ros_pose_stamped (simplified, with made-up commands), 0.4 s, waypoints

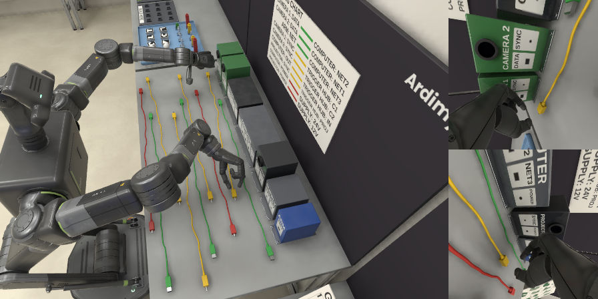R 590 -123 937, -5 -71 -71, 100 -6 0, 10, tips 15 29 124, 15 64 125, 6 43 74, -10 40 66, -22 39 59. L 630 574 937, 9 70 -71, -99 11 -2, 10, tips 15 -29 124, 15 -64 125, 6 -43 75, -10 -40 66, -22 -39 60. Base. Camera 430 -623 1777, 15 61 -78, 97 -23 0
right_pose: {position: {x: 0.5904, y: -0.1229, z: 0.9369}, orientation: {x: 0.674, y: 0.632, z: -0.280, w: 0.262}}
right_gripper: {position: 0.0101}
right_thumb: {thumb_x: 0.0151, thumb_y: 0.0288, thumb_z: 0.1245}
right_index: {index_x: 0.0153, index_y: 0.0644, index_z: 0.1253}
right_middle: {middle_x: 0.0061, middle_y: 0.0432, middle_z: 0.0738}
right_ring: {ring_x: -0.0101, ring_y: 0.0400, ring_z: 0.0660}
right_little: {little_x: -0.0217, little_y: 0.0393, little_z: 0.0594}
left_pose: {position: {x: 0.6305, y: 0.5743, z: 0.9372}, orientation: {x: -0.618, y: 0.687, z: 0.249, w: 0.292}}
left_gripper: {position: 0.0097}
left_thumb: {thumb_x: 0.0152, thumb_y: -0.0291, thumb_z: 0.1245}
left_index: {index_x: 0.0150, index_y: -0.0642, index_z: 0.1254}
left_middle: {middle_x: 0.0063, middle_y: -0.0434, middle_z: 0.0746}
left_ring: {ring_x: -0.0101, ring_y: -0.0405, ring_z: 0.0662}
left_little: {little_x: -0.0216, little_y: -0.0391, little_z: 0.0596}
base: {forward: 0.0000, left: 0.0000, turn_left: 0.000}

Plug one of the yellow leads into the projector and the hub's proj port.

right_pose: {position: {x: 0.5892, y: -0.1239, z: 0.8932}, orientation: {x: 0.672, y: 0.635, z: -0.275, w: 0.264}}
right_gripper: {position: 0.0102}
right_thumb: {thumb_x: 0.0153, thumb_y: 0.0288, thumb_z: 0.1245}
right_index: {index_x: 0.0157, index_y: 0.0651, index_z: 0.1253}
right_middle: {middle_x: 0.0061, middle_y: 0.0432, middle_z: 0.0739}
right_ring: {ring_x: -0.0102, ring_y: 0.0400, ring_z: 0.0653}
right_little: {little_x: -0.0214, little_y: 0.0393, little_z: 0.0595}
left_pose: {position: {x: 0.6371, y: 0.5729, z: 0.8930}, orientation: {x: -0.615, y: 0.690, z: 0.249, w: 0.290}}
left_gripper: {position: 0.0101}
left_thumb: {thumb_x: 0.0153, thumb_y: -0.0288, thumb_z: 0.1245}
left_index: {index_x: 0.0148, index_y: -0.0646, index_z: 0.1254}
left_middle: {middle_x: 0.0062, middle_y: -0.0434, middle_z: 0.0746}
left_ring: {ring_x: -0.0101, ring_y: -0.0405, ring_z: 0.0663}
left_little: {little_x: -0.0211, little_y: -0.0390, little_z: 0.0588}
base: {forward: 0.0001, left: -0.0001, turn_left: 0.000}
